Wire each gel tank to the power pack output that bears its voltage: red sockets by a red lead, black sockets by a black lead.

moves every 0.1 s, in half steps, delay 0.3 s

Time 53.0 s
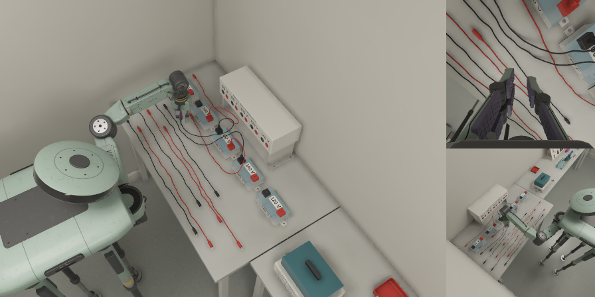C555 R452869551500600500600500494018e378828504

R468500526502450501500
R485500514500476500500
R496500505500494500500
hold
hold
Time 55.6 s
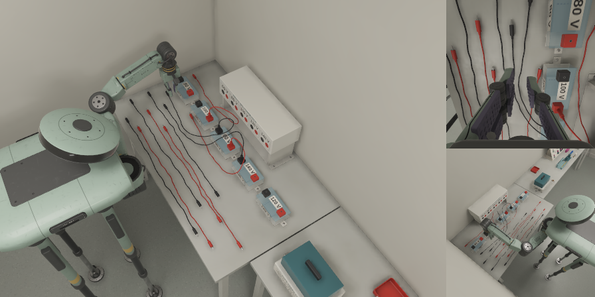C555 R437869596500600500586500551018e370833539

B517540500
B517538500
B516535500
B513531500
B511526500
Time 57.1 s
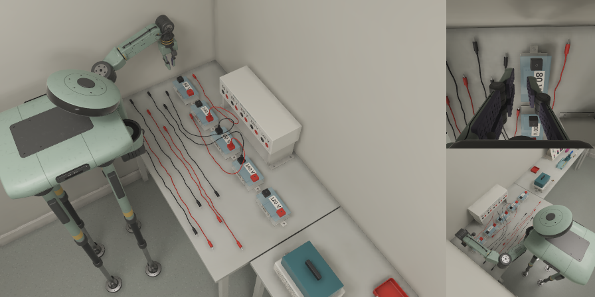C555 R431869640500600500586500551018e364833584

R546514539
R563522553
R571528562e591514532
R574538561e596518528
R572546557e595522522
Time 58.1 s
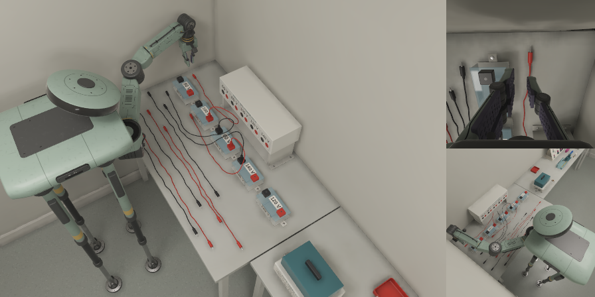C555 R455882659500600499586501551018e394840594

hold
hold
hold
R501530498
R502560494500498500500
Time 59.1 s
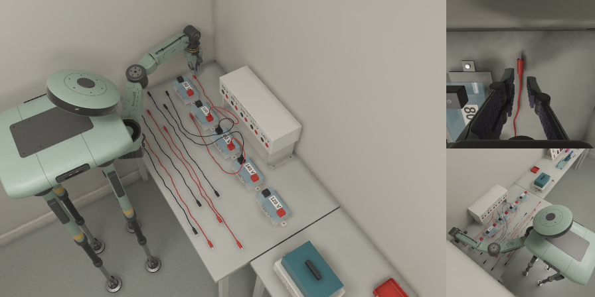C555 R459902661500600500586500552018e397849596

R500522500500500500500
hold
R500504500
hold
R500500500500500500481
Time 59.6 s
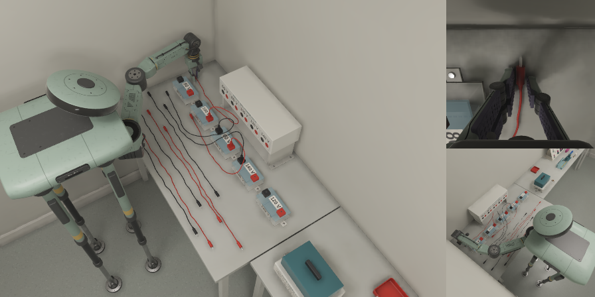C555 R459912661500600500586500552018e395855597

hold
hold
hold
hold
hold
hold
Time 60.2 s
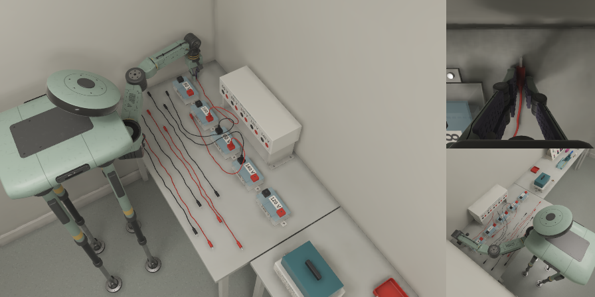C555 R459912661500600500586500552011e395855597

hold
R500472500
R500442500
R500414497e508456493
R496402495e509448491
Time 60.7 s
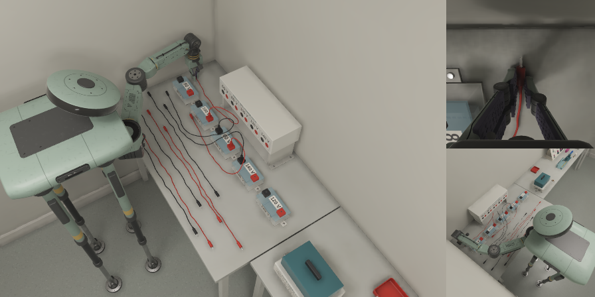C555 R459912661500600500586500552010e395855597

R494390488500508500500e504444488
R489394477500516500500e497446488
R480396466500524500500e479446485
R478406452499528502500
R488420435497530500500
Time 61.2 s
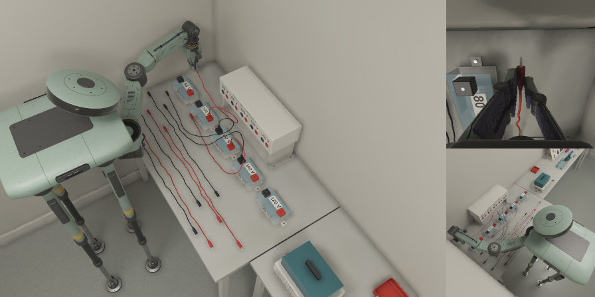C555 R458890659501600500587499550010e396844595

R505436419497532500500
R524456409497536500500e473472486
R542476405497536500500
R554490403500536500500
R559498402498538499500
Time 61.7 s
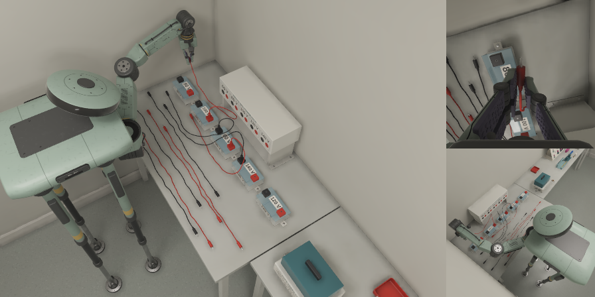C555 R455866645500600500597499526010e388832591

R560502405497538500500e520498503
R561502406497538500500e526494502
R558500406498538499500e529496501
R560500405498538499500e536496502
R558500406500538500500
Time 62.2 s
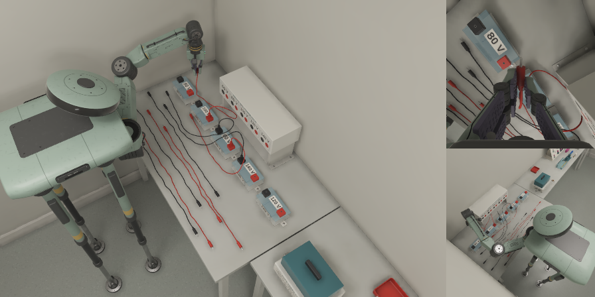C555 R468862619500600500600500492010e388830590

R558498406498538499500
R560500405498538499500e554498500
R558500406497536500500e558494495
R558498406500536500500e565494493
R558498406500536500500e566496491
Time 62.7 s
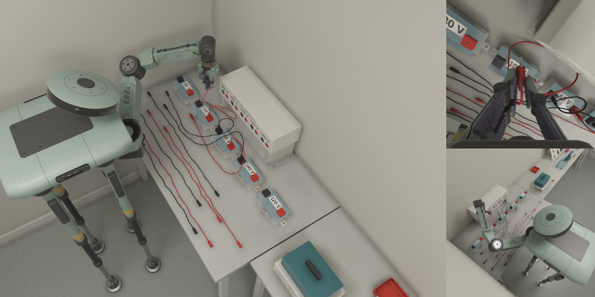C555 R484862593500600500590500457010e398829590

R557500408498534499500e568496488
R558504406498532499500e572498483
R560512410500530500500e577502479
R560522418500528500500e574508480
R552536439498520499500e559516486
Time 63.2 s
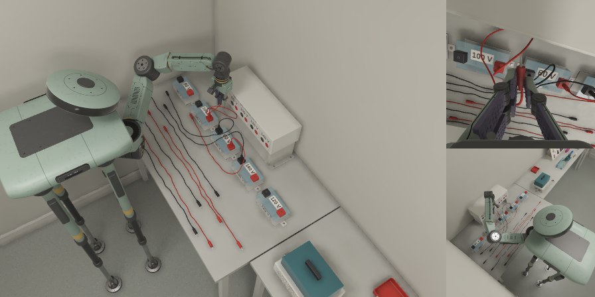C555 R499862568499600500571500430010e415827587

R540546462498512499500e539522494
R525544486
R516536499
R505520504
hold
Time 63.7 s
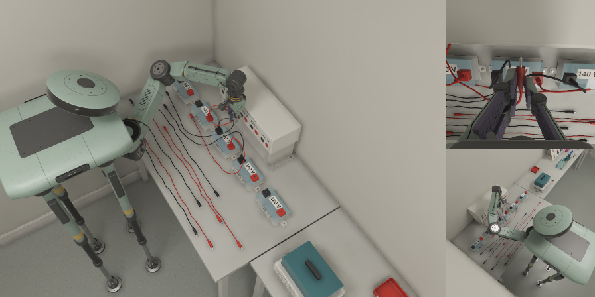C555 R513869549499600500555500416010e433830583

R500500500
hold
hold
R505498504
R509498504
R511500505
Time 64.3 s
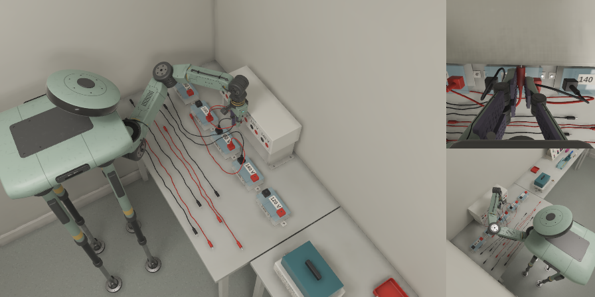C555 R515874548499600500554500416010e434832583

R509500504501500498500
R509500504
R509500504
R510500507
R513500509
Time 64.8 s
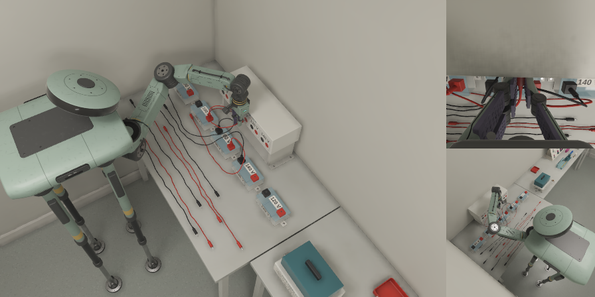C555 R517874550500600500554500416010e436833583

R516500512
R521500513
R521500513
R518500513
R515500511
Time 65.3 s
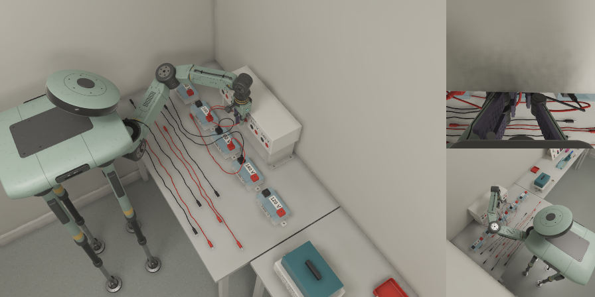C555 R520874551499600499554500416010e438833582

R513500509
R510500507e496492499
R506500505e493490500
R505500504
R502500501
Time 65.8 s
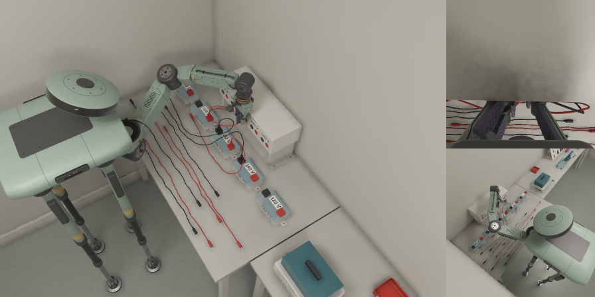C555 R521874552498600499554500416010e439834581

hold
hold
R503498502500500500510
R503498502500500500508
hold
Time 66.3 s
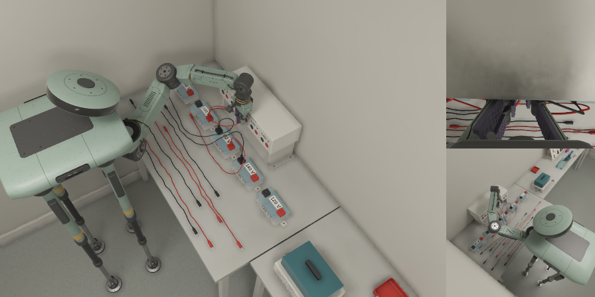C555 R521874552500600500554500416010e438833581

hold
R498494499
R496468499
R490440500
R466428510500494500500
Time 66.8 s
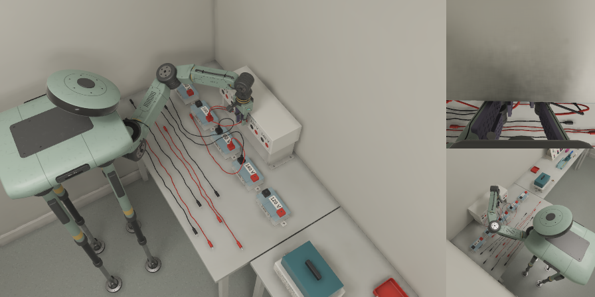C555 R521874552499600500554500416018e438833581

R442434522500484500500e445462507
R421460534500474500500
R410490538500466500500
R409510540500464500500
R412516540499464502500e406500520
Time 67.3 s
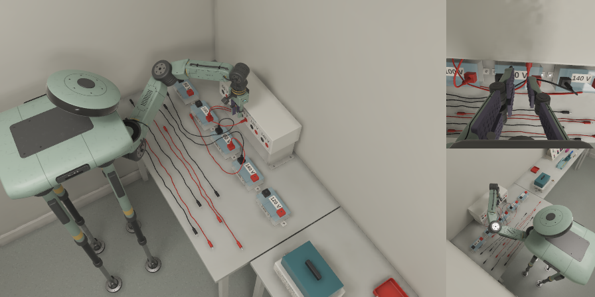C555 R514860554500600500559500419018e432826581

R415518539499462502500e406498513
R417518539499462502500
R418516537499462502500
R424516536499462502500
R423516538500462503500e416502493
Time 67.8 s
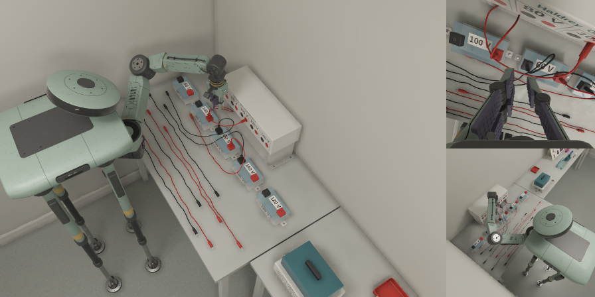C555 R491861565501600500582499442018e407825588

R425516539500462503500e417502489
R427514539500464500500e421506487
R428516541500464500500e422510485
R429516543499464502500e427508481
R428516544499462502500
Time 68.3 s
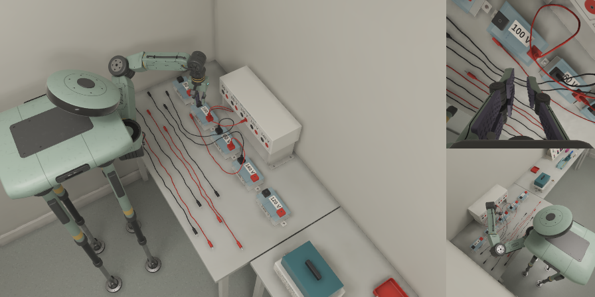C555 R470865575500600500597500475018e383827588

R428516544500462500500
R426516547502462501500
R426516547500464503500
R422520549499464502500e436512466
R422526549500464500500e438512462
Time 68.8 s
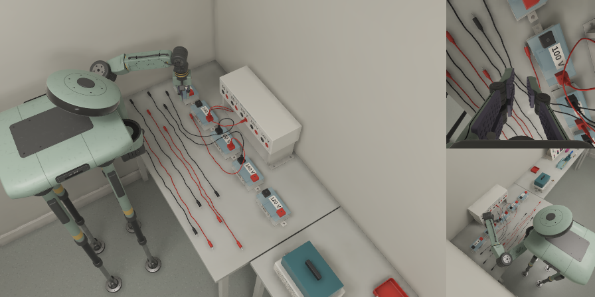C555 R450870587501600500600499509018e362830583

R422536549502462501500
R436552540502468501500
R454564529500476500500
R478558513500488500500
R495546504
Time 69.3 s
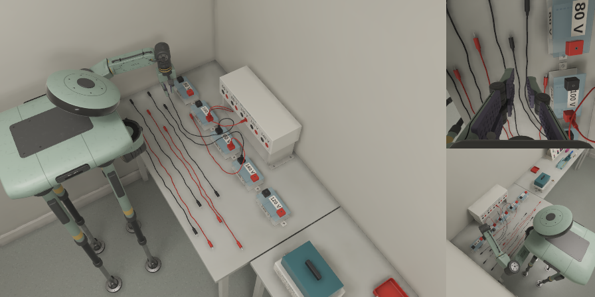C555 R430876600500600500591500542018e345835574

R500526500e496506499
R500508500
hold
hold
R502530501500498500500
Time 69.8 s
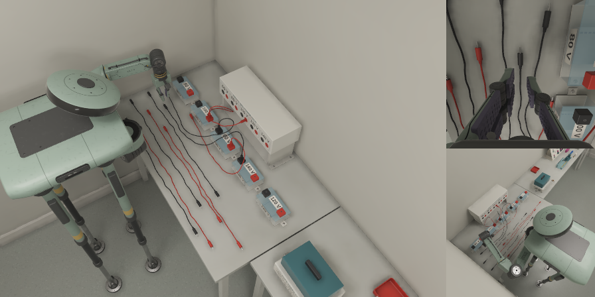C555 R424889604501600500585500552018e340841572

R500560500
R500574500500498500500
R500572500e495530504
R501560498e498522503
R500544500e500516503
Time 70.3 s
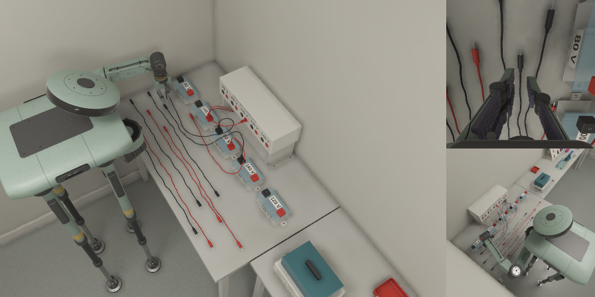C555 R424896604500600500585500553018e339844573

R500530500
R500522500
R500510500
hold
R500500500
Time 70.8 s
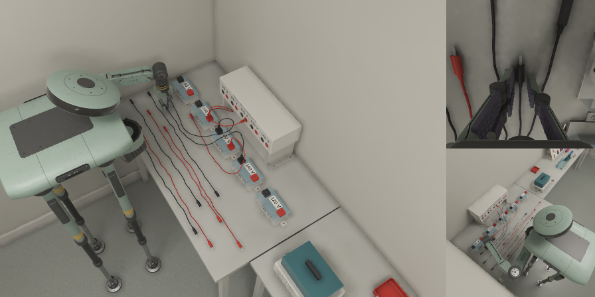C555 R424910604500600500584500554018e338850574

R500500500499500502482
hold
hold
hold
hold
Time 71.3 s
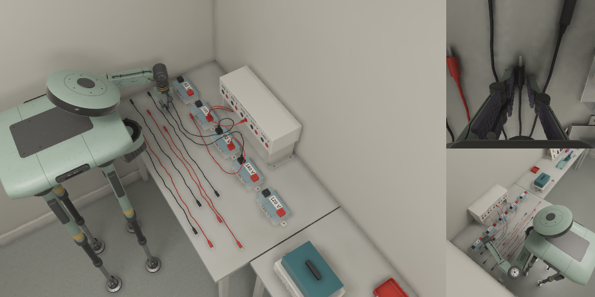C555 R424912604500600500584501554016e339851574

hold
hold
hold
hold
hold
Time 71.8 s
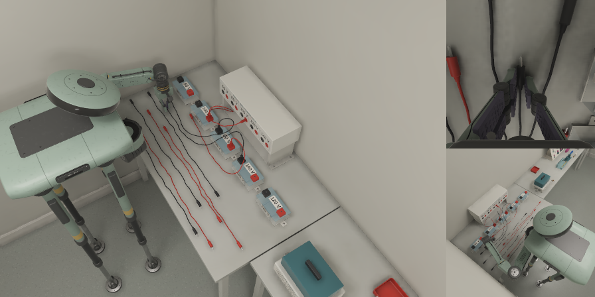C555 R424912604500600499584501554010e339851574

R506474492
R512446484
R519422474502508501500
R523410465500518500500e514456501
R533408455500524500500e522452504
R543416445498528499500e532456511
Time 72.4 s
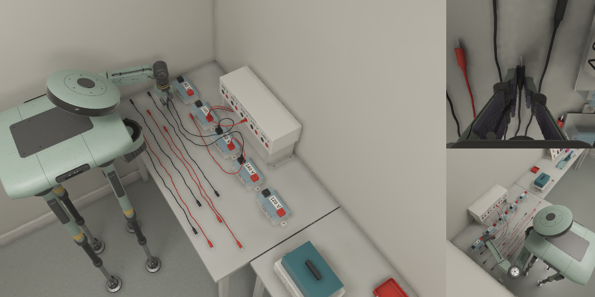C555 R425904602500600500585500553010e339849574

R556434434497530500500e540462519
R562452429498530499500
R568464421500532500500
R570472417500532500500
R570478417498532499500e573472529
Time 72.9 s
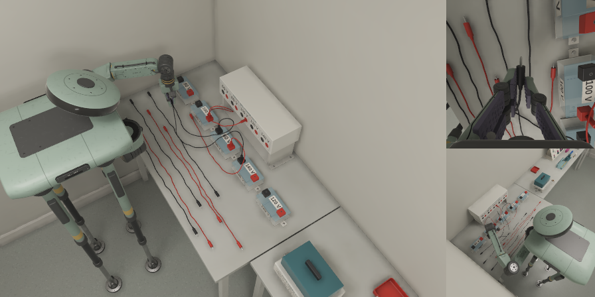C555 R436883588500600500595500531010e346837576

R572478419498534499500e578470525
R572478419498534499500e587472524
R573476417498536499500e597478524
R571476416498536499500e611502531
R569478419498534499500e616506525
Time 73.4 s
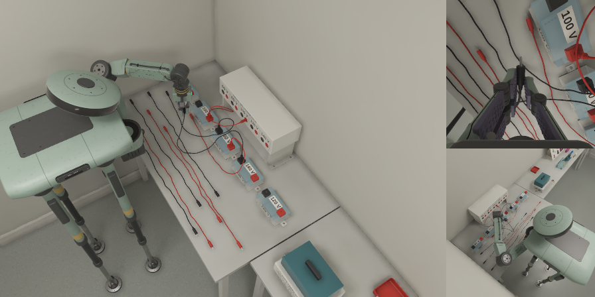C555 R455875565500600501600500501010e365829583

R571478420498534499500e613490508
R573476417498536499500e612476493
R570478417498536499500e618494492
R569478419498536499500e624510489
R571478420500534500500e618502477
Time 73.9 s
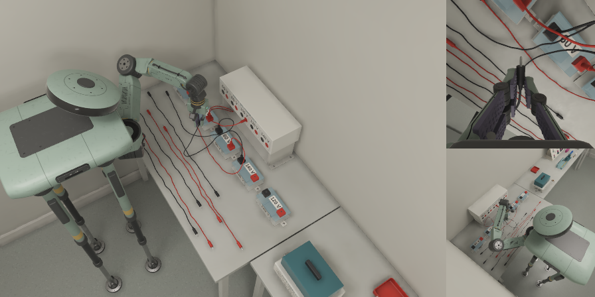C555 R474869543500600500595501468010e395826589

R572478421500532500500e609488463
R582482429500532497500e605488455
R591490440500532497500e597496452
R600500464498530499500e587508455
R605510488498530499500e578518461
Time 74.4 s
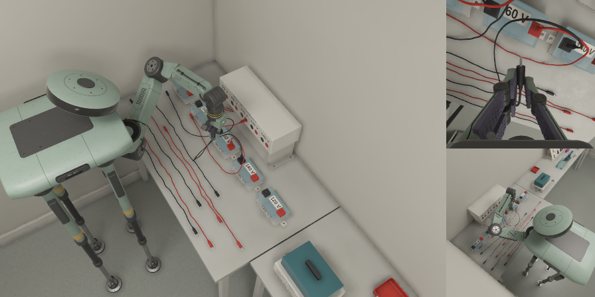C555 R493863521499600500580501440010e427824582

R606520511500528497500e568526468
R600530523500524497500e557530472
R584536527500518497500
R564540524502512497500
R542536521
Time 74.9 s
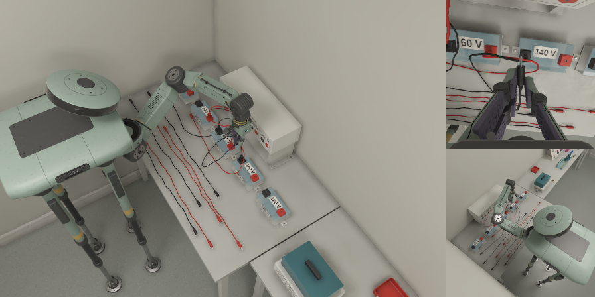C555 R520865515499600499560500420010e450826570

R524530518
R512518511
R504506505498500499500
hold
hold
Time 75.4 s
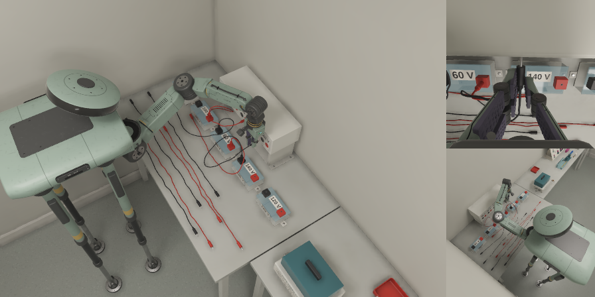C555 R533874519499600500554500416010e459833566

hold
R505500504498498506500
R510500507496498509500
R511502505
R510500507
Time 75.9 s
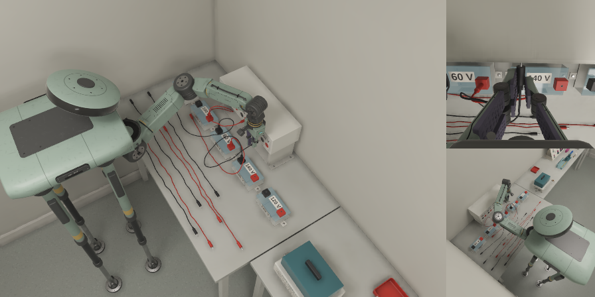C555 R533874519500600499554500416010e459834566

R508498506
R510500507
R511502505
R513500509
R516500512
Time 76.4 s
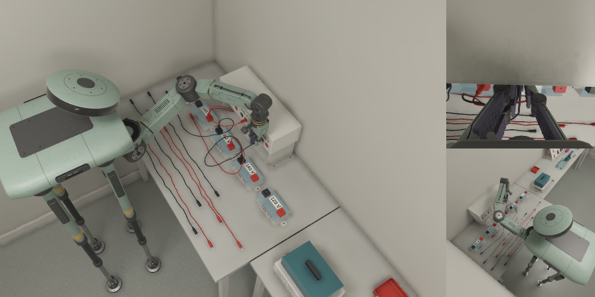C555 R536874521496600498555500416010e461835564

R518500513e503494492
R518500513
R516500512
hold
R513500509
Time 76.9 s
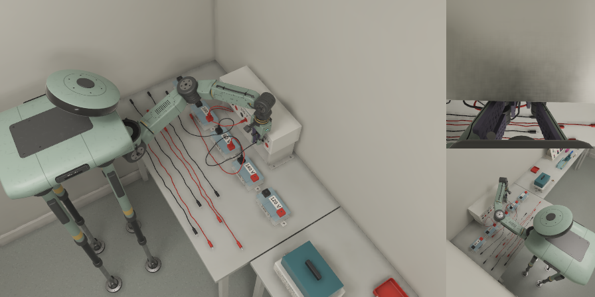C555 R539874523495600497554500416010e463835562

R510500507
R506500505
R503500502
R500500503
R499500502
hold
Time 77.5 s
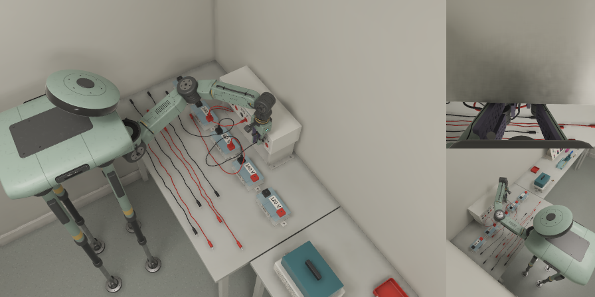C555 R539874523495600497554500416010e463835562

hold
R500500503500500500510
R500500503500500500508
hold
R500500500
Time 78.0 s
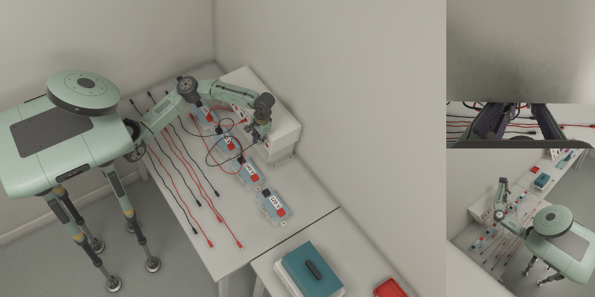C555 R539874523496600497554500416010e462835563

R498482499
R498450499
R484428508500496500500
R458424524500492500500e466458512
R434444543500486500500e439464540
